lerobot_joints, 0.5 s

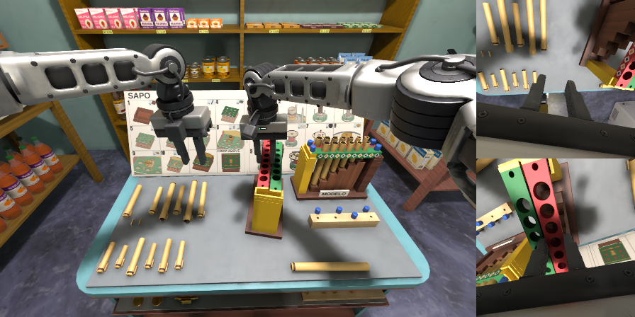R joints 98 5 -111 51 -75 86 -126, 562 -76 202, -2 -13 -99, 18 97 -13, 26. L joints 101 29 -100 83 -75 82 -137, 500 104 250, -2 -12 -99, -17 -98 12, 32. Torso joints 478. Base. Head 0 39. Camera 126 0 552, 78 0 -63, 0 -100 0
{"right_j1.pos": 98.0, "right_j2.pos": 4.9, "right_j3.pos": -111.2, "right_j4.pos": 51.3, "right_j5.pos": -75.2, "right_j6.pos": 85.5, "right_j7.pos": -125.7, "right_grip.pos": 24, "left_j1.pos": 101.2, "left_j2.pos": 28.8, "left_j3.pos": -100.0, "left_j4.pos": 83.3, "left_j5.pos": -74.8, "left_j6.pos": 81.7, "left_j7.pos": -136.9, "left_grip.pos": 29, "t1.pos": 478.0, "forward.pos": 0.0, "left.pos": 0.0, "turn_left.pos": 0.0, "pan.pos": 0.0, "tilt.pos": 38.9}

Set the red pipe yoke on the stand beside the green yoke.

{"right_j1.pos": 97.9, "right_j2.pos": 4.9, "right_j3.pos": -111.3, "right_j4.pos": 51.3, "right_j5.pos": -75.2, "right_j6.pos": 85.4, "right_j7.pos": -125.7, "right_grip.pos": 37, "left_j1.pos": 101.2, "left_j2.pos": 28.8, "left_j3.pos": -100.0, "left_j4.pos": 83.3, "left_j5.pos": -74.8, "left_j6.pos": 81.7, "left_j7.pos": -136.9, "left_grip.pos": 29, "t1.pos": 478.1, "forward.pos": 0.0, "left.pos": 0.0, "turn_left.pos": 0.0, "pan.pos": 0.0, "tilt.pos": 38.9}
